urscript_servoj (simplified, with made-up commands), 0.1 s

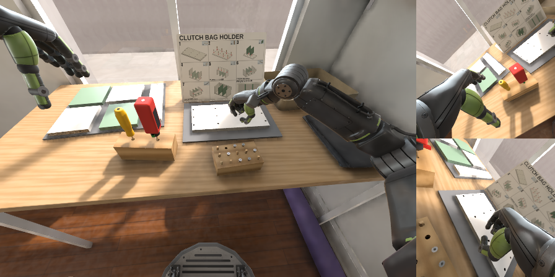R joints 74 42 -63 102 69 -68 18, 540 -111 88, 6 5 -100, 79 61 8, 8, tips 17 31 106, 18 63 108, 6 43 74, -10 40 66, -21 39 59. L joints 139 67 -92 116 98 -96 50, 382 280 306, 0 0 -100, -100 0 0, 96, tips 15 12 123, 21 -106 124, 4 -106 125, -13 -107 122, -28 -104 102. Torso joints 287. Base. Head 0 47. Camera 101 1 456, 68 0 -73, 0 -100 0
right: servoj([1.2982, 0.7302, -1.1027, 1.7802, 1.2015, -1.1954, 0.3225])
right: rq_move(235)
right: set_thumb([0.017, 0.031, 0.106])
right: set_index([0.018, 0.063, 0.108])
right: set_middle([0.006, 0.043, 0.074])
right: set_ring([-0.010, 0.040, 0.066])
right: set_little([-0.021, 0.039, 0.059])
left: servoj([2.4264, 1.1697, -1.6063, 2.0276, 1.7158, -1.6756, 0.8654])
left: rq_move(0)
left: set_thumb([0.015, 0.012, 0.123])
left: set_index([0.021, -0.106, 0.124])
left: set_middle([0.004, -0.106, 0.125])
left: set_ring([-0.013, -0.107, 0.122])
left: set_little([-0.028, -0.104, 0.102])
set_torso([0.287])
set_base([0.000, 0.000, 0.0000])
set_head([0.0010, 0.8234])

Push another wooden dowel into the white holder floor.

right: servoj([1.3045, 0.7205, -1.1386, 1.9338, 1.1460, -1.2300, 0.4798])
right: set_thumb([0.018, 0.030, 0.106])
left: servoj([2.4250, 1.1703, -1.6070, 2.0290, 1.7141, -1.6740, 0.8657])
set_base([0.000, 0.000, 0.0002])
set_head([-0.0015, 0.8220])
